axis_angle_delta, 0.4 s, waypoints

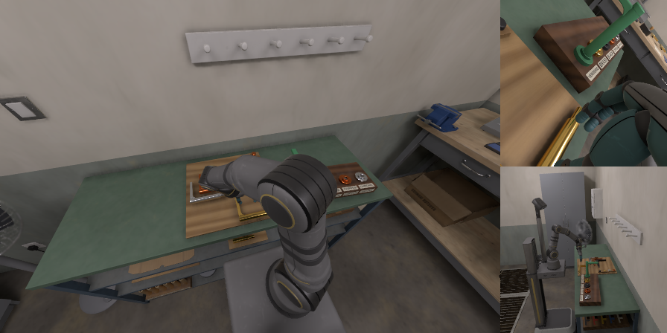R 355 57 115, -2 -2 -100, 1 -100 2, 43, tips 13 11 104, 18 67 105, 4 67 105. Base. Camera 16 138 688, 66 -18 -73, -26 -97 0

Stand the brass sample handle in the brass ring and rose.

position: 0.5 4.0 -5.2; rotation: 0.49 0.07 -0.87 1.9; thumb: 0.0 0.0 0.0; index: 0.0 0.1 -0.1; middle: 0.0 -0.1 0.0
